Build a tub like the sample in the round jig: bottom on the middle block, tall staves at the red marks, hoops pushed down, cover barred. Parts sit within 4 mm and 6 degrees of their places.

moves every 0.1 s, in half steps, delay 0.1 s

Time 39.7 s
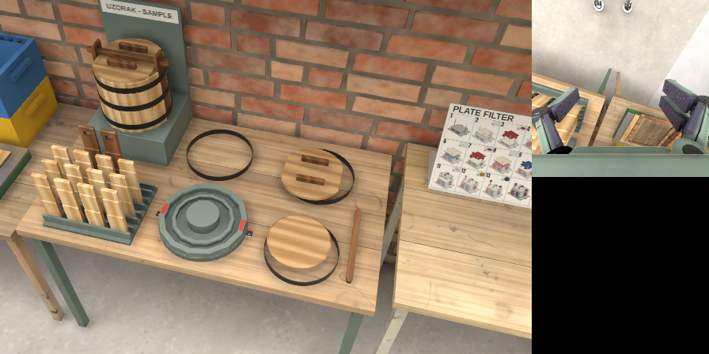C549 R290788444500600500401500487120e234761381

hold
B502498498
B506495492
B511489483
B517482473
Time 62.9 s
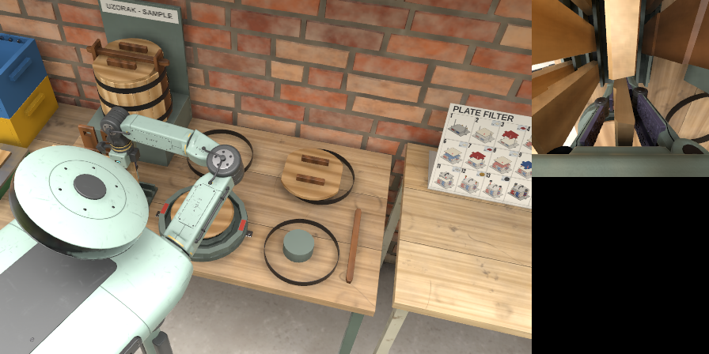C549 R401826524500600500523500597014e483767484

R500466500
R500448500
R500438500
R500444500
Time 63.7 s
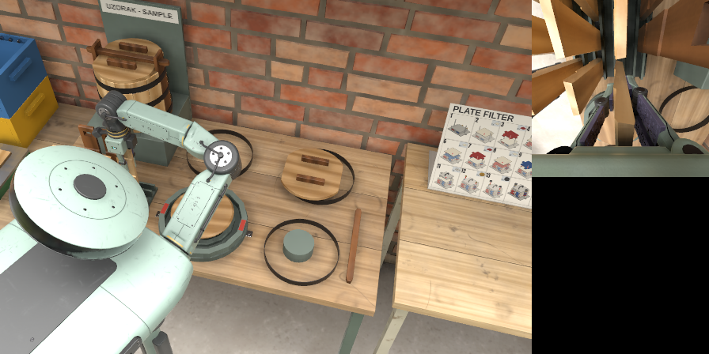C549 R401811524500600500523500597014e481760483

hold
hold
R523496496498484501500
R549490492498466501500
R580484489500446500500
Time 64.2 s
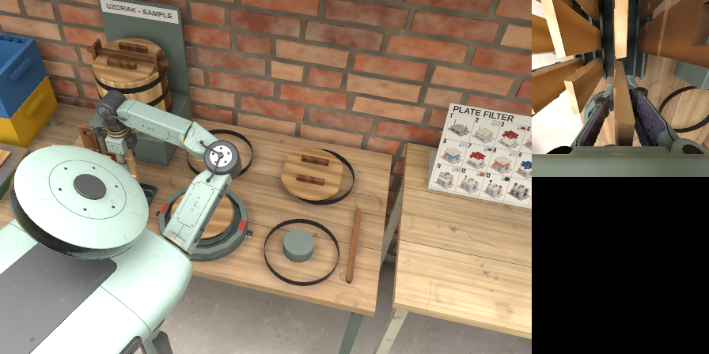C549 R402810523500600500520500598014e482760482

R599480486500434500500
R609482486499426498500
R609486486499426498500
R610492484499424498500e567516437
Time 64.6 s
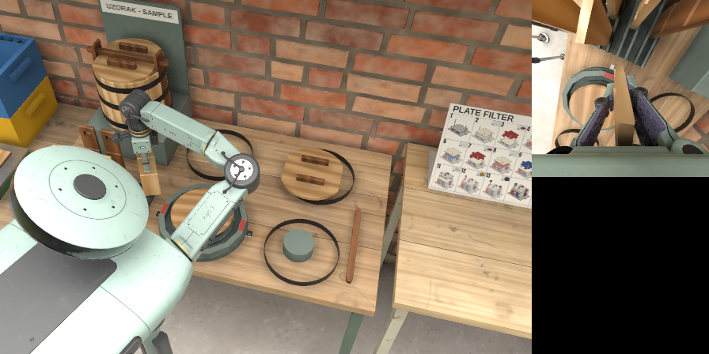C549 R421807521499600500477500597014e496765474

R608496484500426500500e562508431
R608498484500424500500e557498425
R609500486500424500500e551494422
R612500486500422500500e544494423
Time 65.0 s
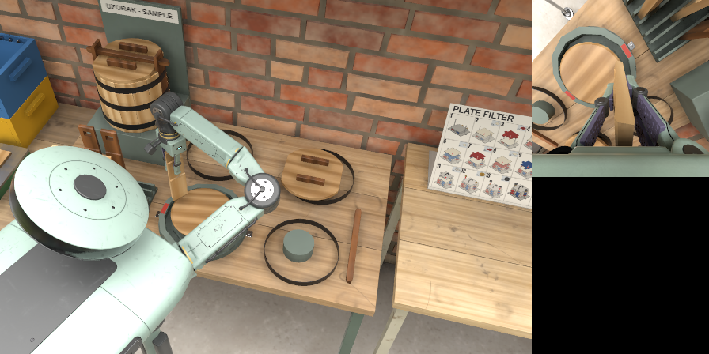C549 R443806518498600500431499572014e509768460

R612500486500422500500e540498424
R606500485500426500500e532500430
R609500486499424498500e527492430
R606500485500428500500e523504441
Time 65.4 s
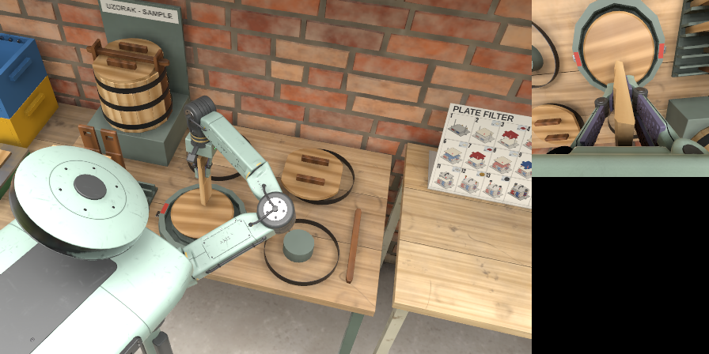C549 R466806515498600499403498526014e518768444

R600500488500434500500e522520455
R580504495500452500500e516524470
R552508500499474498500e510518487
R525516502e506514492
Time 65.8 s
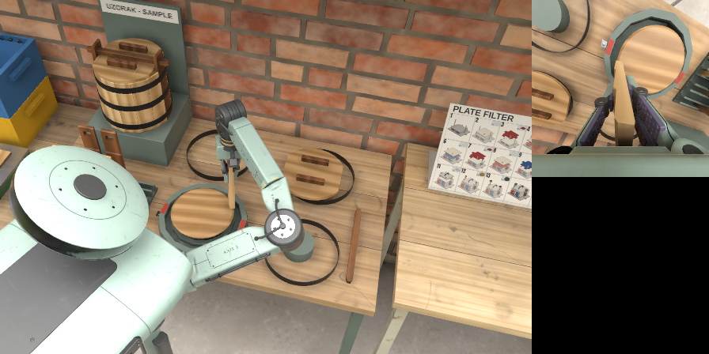C549 R485806512498600499402497482014e522771434

R508520501
R500518500
hold
hold
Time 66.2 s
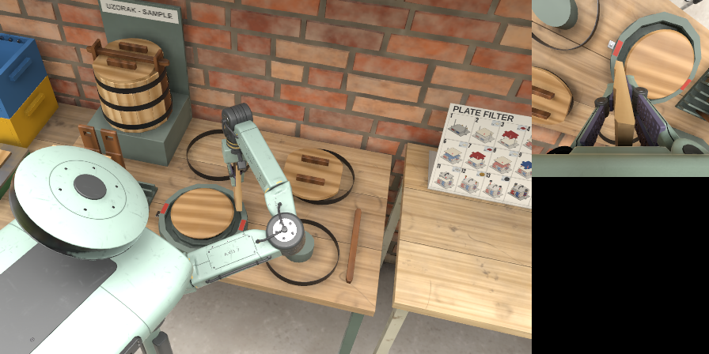C549 R489810512499600498402498478014e523773433

hold
hold
R496516501503500500500
R496532501
R496538501
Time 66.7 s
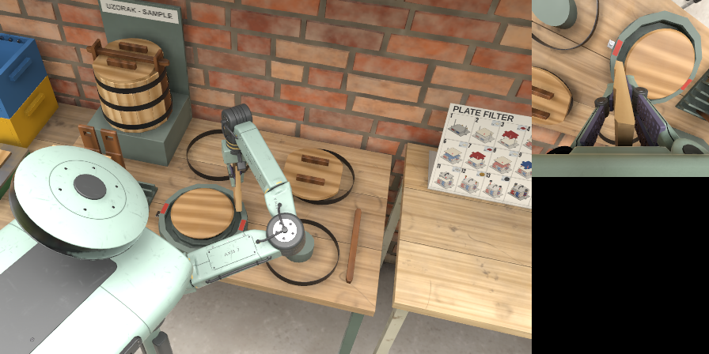C549 R488811512499600499402498478014e524774433

R497534500
R497534500
R500532500
R500530500
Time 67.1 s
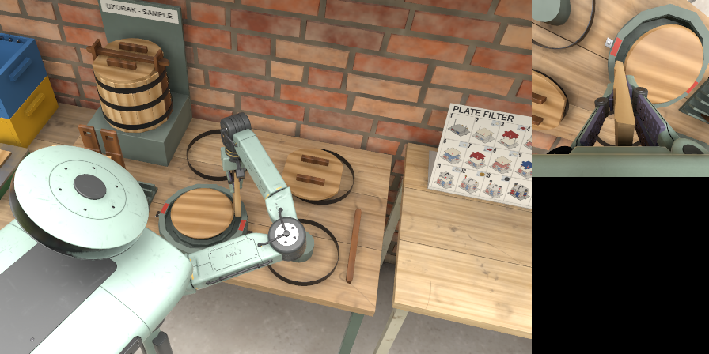C549 R488818512499600499402498478014e525778432

R500526500500500500515
R500516500
R500506500
hold
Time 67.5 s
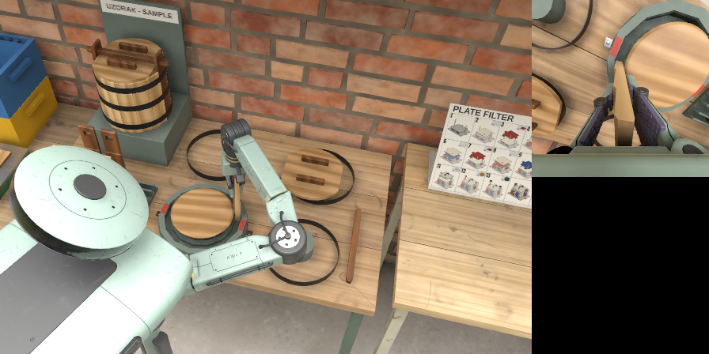C549 R488824512499600499402498478019e525780432

hold
hold
R500492500
R500456500
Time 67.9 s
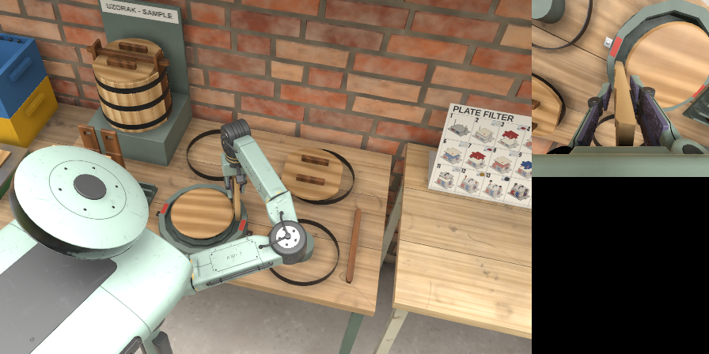C549 R488824512499600499402498478029e525781432

R500414500
R500386500
R500382500
R500396500
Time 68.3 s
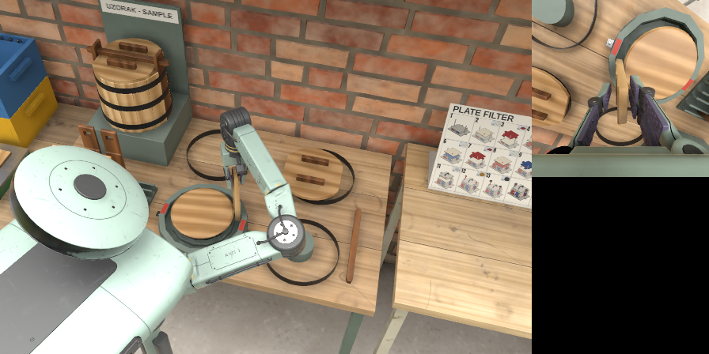C549 R488809512499600499402499478029e523773433

R496418501500500500503
R474458504500508500500
R448486507500518500500
R417504511500536500500
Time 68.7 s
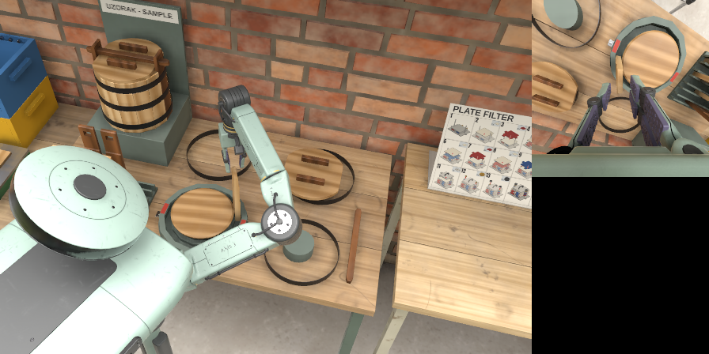C549 R486793513498600500402498480032e520765436

R397506515500554500500e470458533
R390506516500564500500e463450537
R387506515500568500500e458454544
R388508517500564500500e462482557
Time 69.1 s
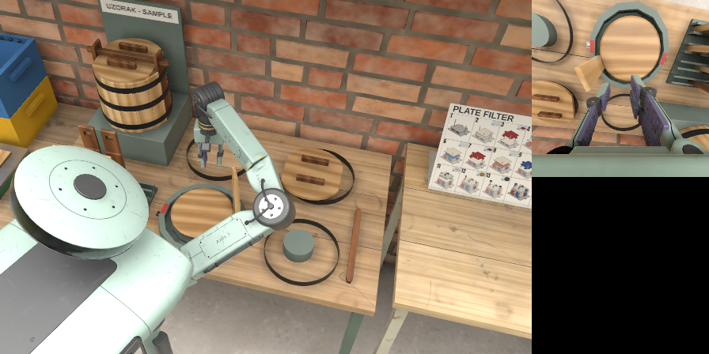C549 R467793515499600500401499514032e514757442

R388508517501560502500e458490565
R388508517501560502500e458500570
R384506515501564502500e452504576
R384506515501566502500e444510579
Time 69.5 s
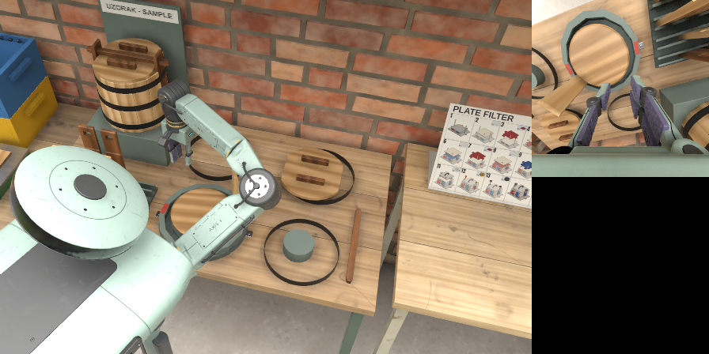C549 R444795519500600500416499555032e506753455

R390506516500566500500e439512576
R390506516498566501500e431504570
R387508515501566502500e427506568
R388506517501564502500e422498559
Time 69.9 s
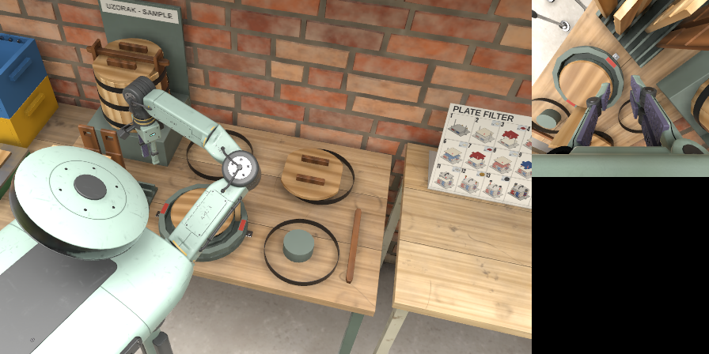C549 R421796522500600500450500587032e492755471

R385506517501566502500e416504559
R385506517501566502500e409504554
R391508514501562502500e410498543
R413506512501552502500e426492527
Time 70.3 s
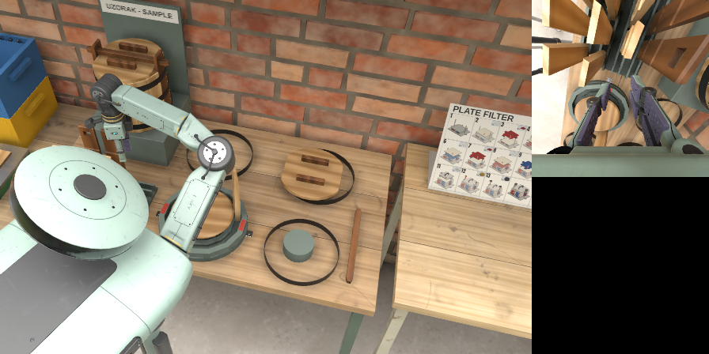C549 R397798526500600500494500600032e475755484

R434502509501538502500e443504523
R464500507501522502500e469514519
R487500503e488516513
R498502501501502502500e500512506
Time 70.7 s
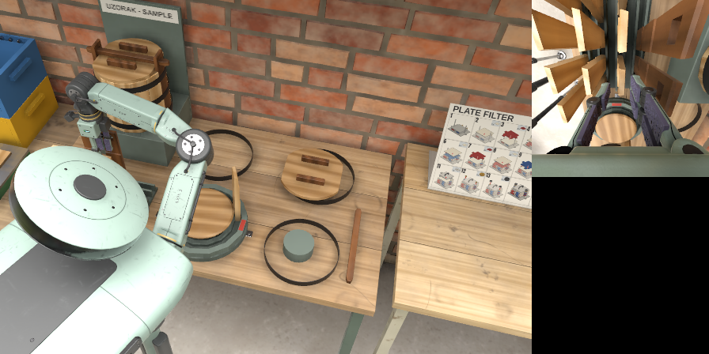C549 R383798528500600500522500598032e462756489

hold
R500500500500500500500
hold
R502502499
R501520502
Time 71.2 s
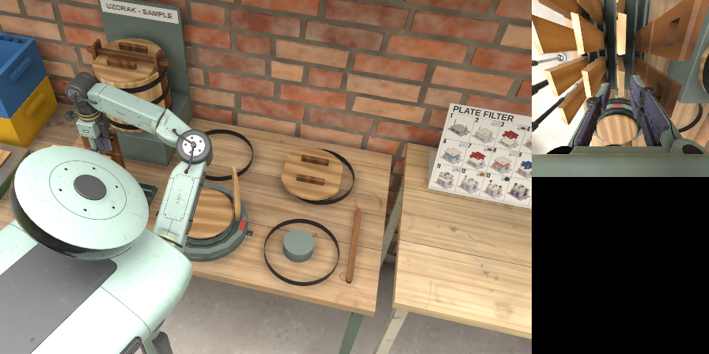C549 R382798528500600501523500597032e462757490

R503544503497502500500
R503570503
R500584503
R500590500
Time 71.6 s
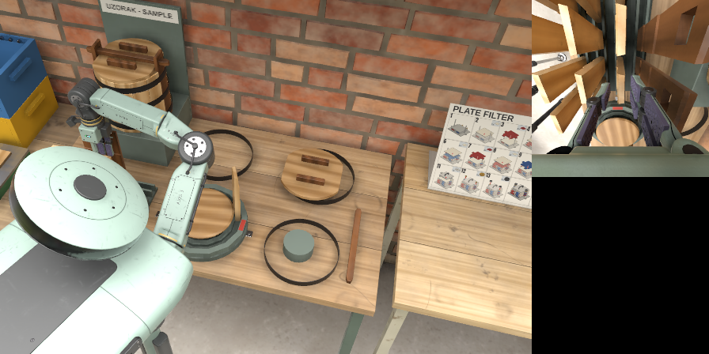C549 R383806528500600499524501597032e463761491

R500582500
R500564500
R500544500
R500520500
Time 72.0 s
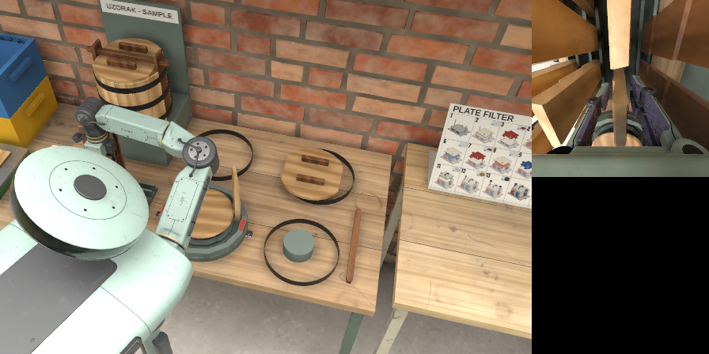C549 R383823528500600499524501597032e466768493

hold
R500500500
R500500500500500500467
hold
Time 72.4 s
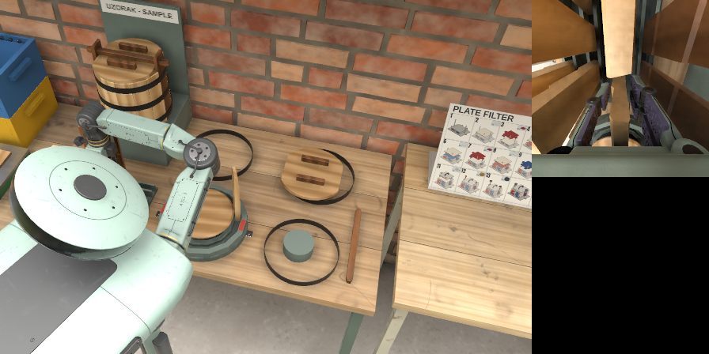C549 R383826528500600499524501597032e466769493

hold
hold
hold
hold
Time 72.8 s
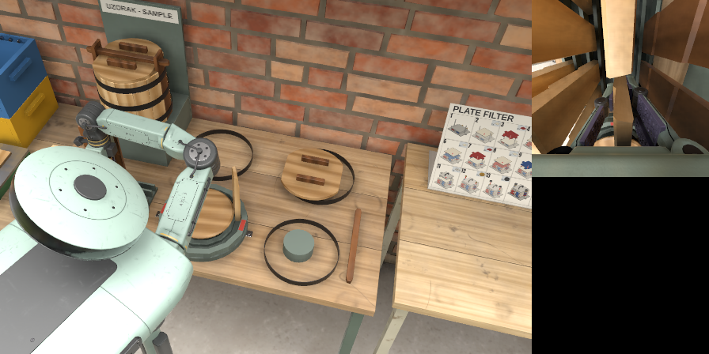C549 R383826528500600499524501597015e466769493

hold
hold
R500498500
R500484500
R500466500
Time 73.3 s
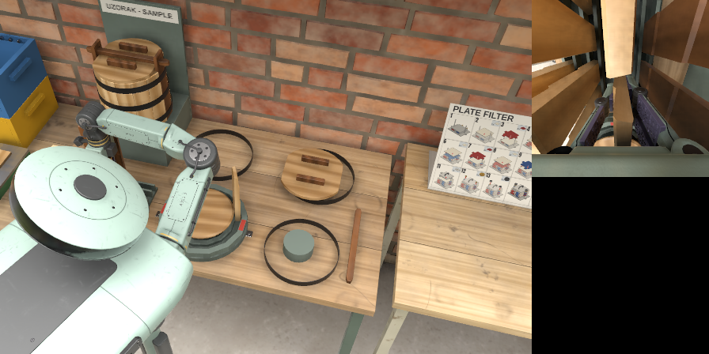C549 R383826528500600499524501597014e466769493

R499446498
R499438498
R500446500
R500458500
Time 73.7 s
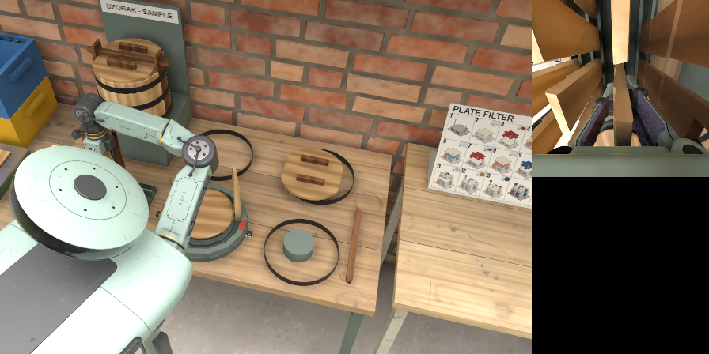C549 R383816528500600499524501597014e465765492

R500476500
hold
R500498500
hold
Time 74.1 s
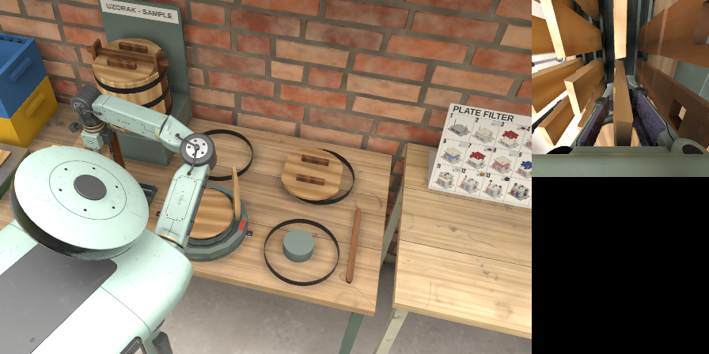C549 R383811528500600499524501597014e464763491

hold
R516498500500520500500
R537496500500544500500
R558492500500570500500
R571490500500586500500e559482468
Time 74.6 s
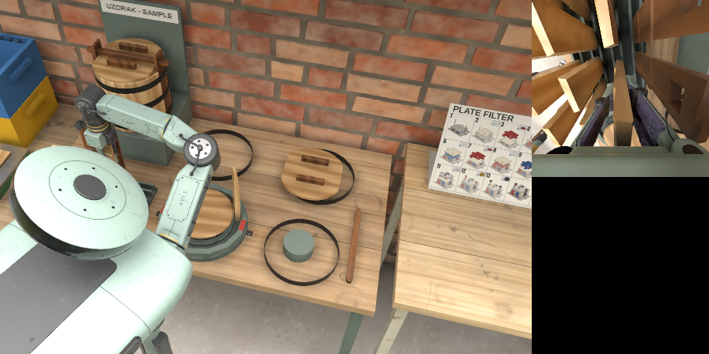C549 R388810528500600499543501590014e467761490

R578490499500594500500e563500472
R581490499500598500500e565500468
R581492499500598500500e559498465
R579492500499598498500e555504466
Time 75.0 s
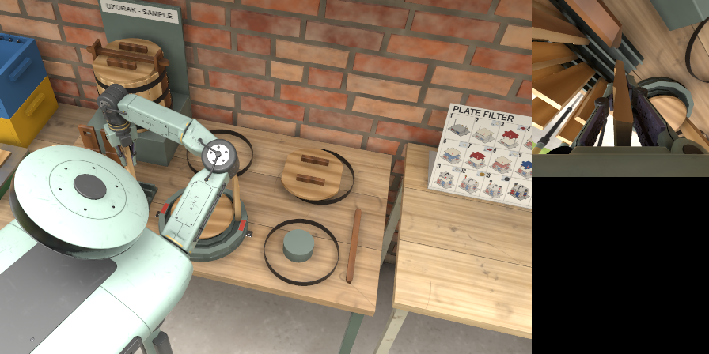C549 R403808528499600500589501545014e480760483

R582490501497600500500e554498462
R579492500498598501500e550490457
R578492499500596500500e550502460
R581494499499600498500e547502460
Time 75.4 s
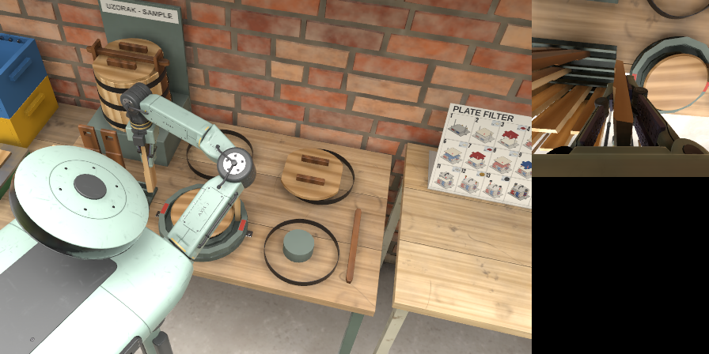C549 R420807528499600500597501477014e491759475

R584496499499600498500e542490454
R581498499499598498500e540494455
R580498498499598498500e539506459
R581500499499598498500e534498457
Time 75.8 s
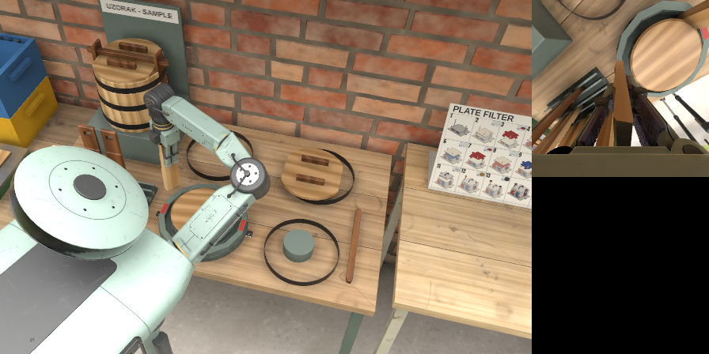C549 R436806527499600500559501420014e500759466

R582500501499598498500e529486451
R581498499500600500500e531502460
R578500499500598500500e530510464
R579502500499596498500e523496459
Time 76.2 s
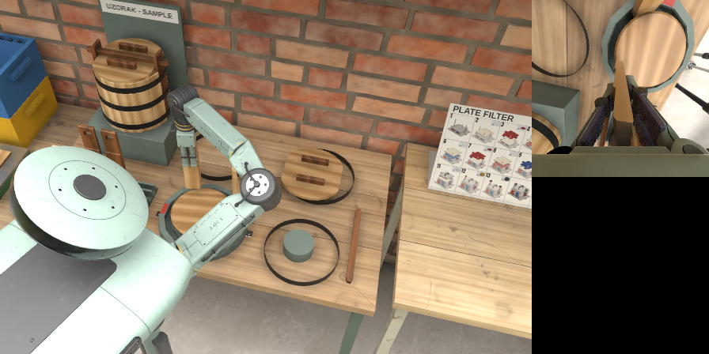C549 R453806527499600500493500400014e507759457

R581500499499598498500e516480454
R582498498500594500500e513478454
R580500498500574500500e515486459
R577504495499552498500
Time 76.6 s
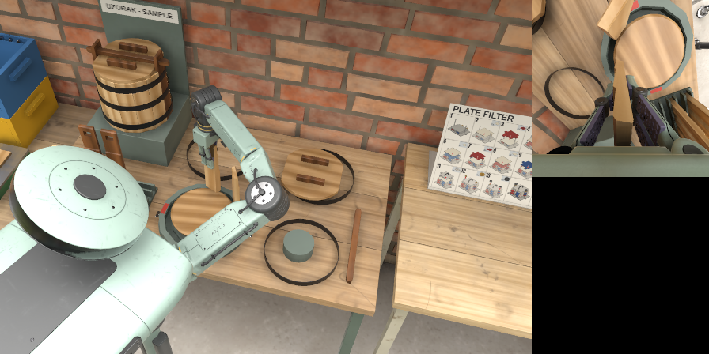C549 R470806527499600500433500426014e511757448

R561504495500526500500
R546506495
R524514498
R507520499
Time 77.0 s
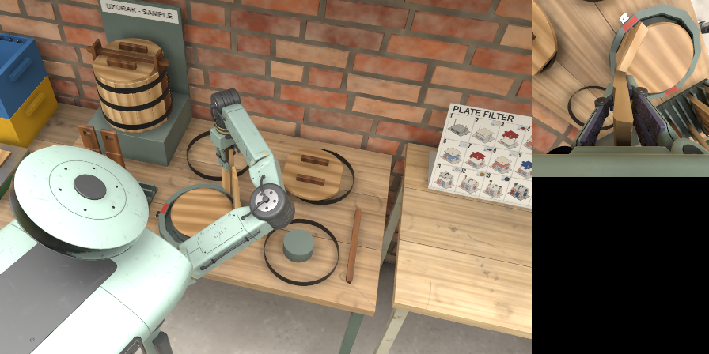C549 R481807526499600500421499438014e514756442

R500516500
hold
R500500500
hold
hold
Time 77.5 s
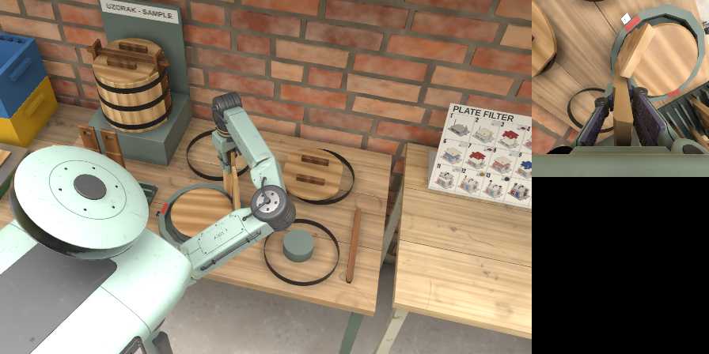C549 R482810526499600500421500438014e515758442

hold
R500516494
R502532490499502498500
R505540490
R503534495
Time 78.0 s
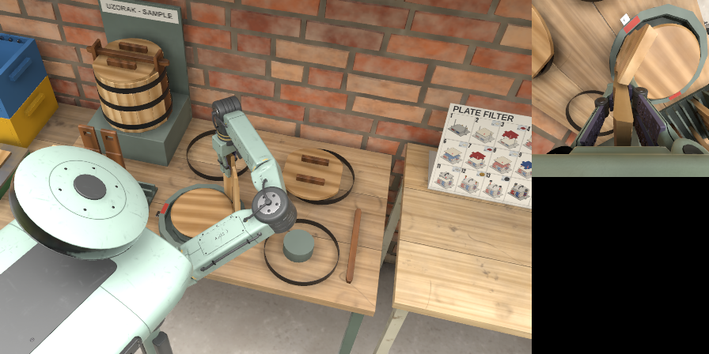C549 R482814525500600500421500439014e515759441

R500532497
R499532498
R500532500
R500528500500500500515
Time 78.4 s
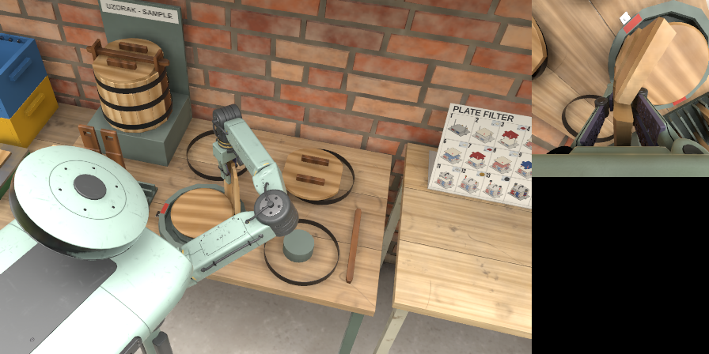C549 R482821524500600499421500439014e517761441

R499516498
R499506498
hold
R501492502
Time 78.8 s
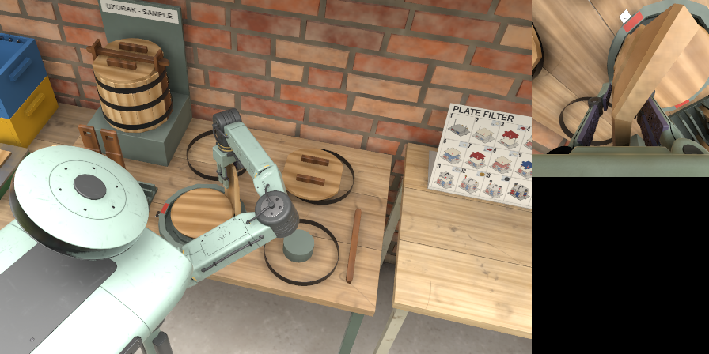C549 R482824524500600499421500439029e517763441

R501456502e496488498
R500414500
R499386498
R500384500
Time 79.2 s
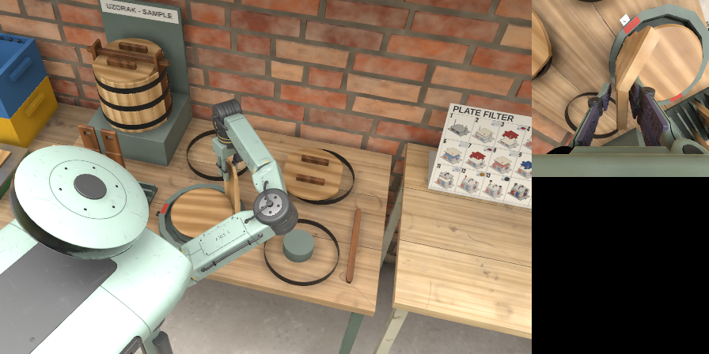C549 R482812524500600500421500439029e516760441

R500398500
R496420501500498500503
R474456501500486500500
R446486502500470500500e490502525
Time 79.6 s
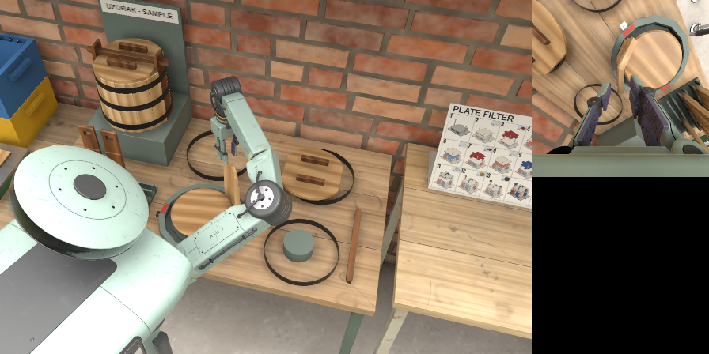C549 R482793524500600500422500438032e512751440

R420506502499442498500e491516539
R403508504500418500500
R400506504498404501500
R402504502498400501500
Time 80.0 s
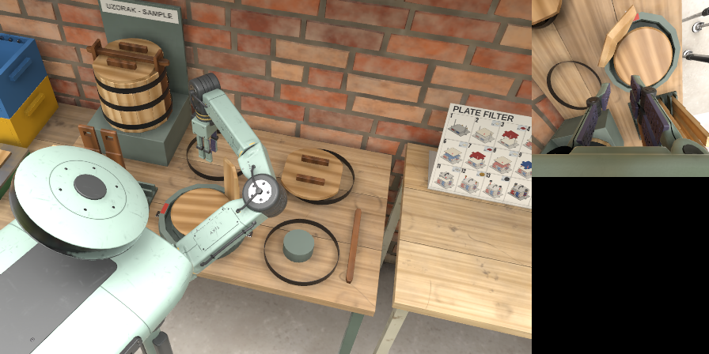C549 R465793525500600500456500410032e509752447

R399506502500400500500
R391506502500400500500e466524568
R389506503500402500500e459526572
R390506504498402501500e452524573
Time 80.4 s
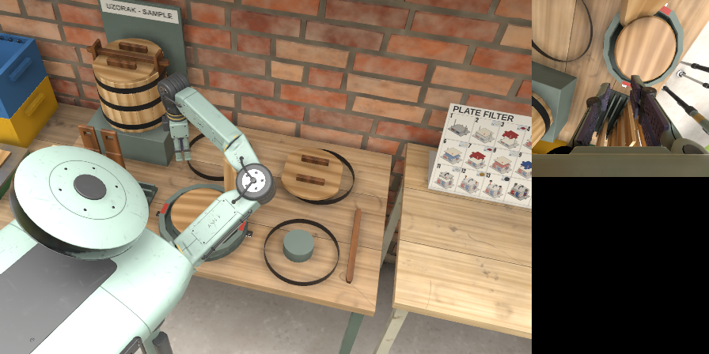C549 R444794525501600499525499403032e504756460

R395506503498402501500e448522568
R395504503500400500500e444524567
R398506503501402502500
R396506502501400502500
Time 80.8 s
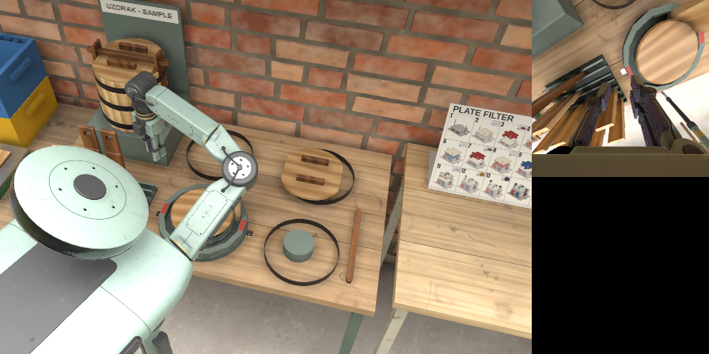C549 R422795526501600500582499443032e493761475

R395506503498400501500
R395506503500400500500e423494542
R393506505501402502500e421490536
R392504506501400502500
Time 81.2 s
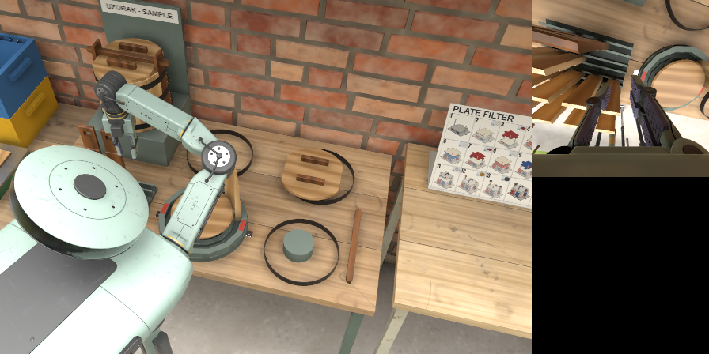C549 R401797527501600500600499509032e478763486

R393506510500398503500
R398508513498400501500
R404506517501402502500
R408504518501406502500e414496513
